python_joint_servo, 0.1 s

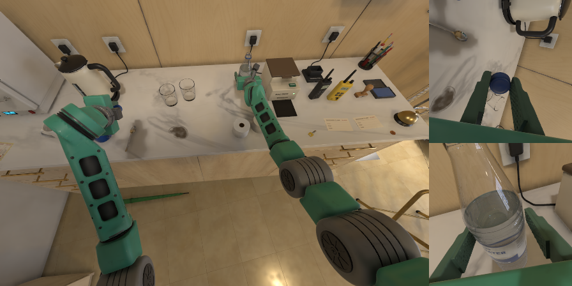R joints 12 43 7 34 144 17 29, 832 -447 92, 89 -33 -31, -34 -94 0, 77. L joints -6 24 21 79 154 88 56, 723 158 221, 76 -8 -64, 62 -22 76, 30. Torso joints 363. Base. Camera 257 -25 655, 41 -18 -90, -40 -92 0
right.servo_j([0.212, 0.758, 0.118, 0.593, 2.516, 0.289, 0.511])
right.gripper.move(0.077)
left.servo_j([-0.109, 0.426, 0.360, 1.371, 2.690, 1.529, 0.971])
left.gripper.move(0.030)
torso.move(0.363)
base.move(0.000, 0.000, 0.000)

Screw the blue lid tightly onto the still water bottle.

right.servo_j([0.212, 0.751, 0.124, 0.598, 2.520, 0.292, 0.506])
right.gripper.move(0.053)
left.gripper.move(0.000)
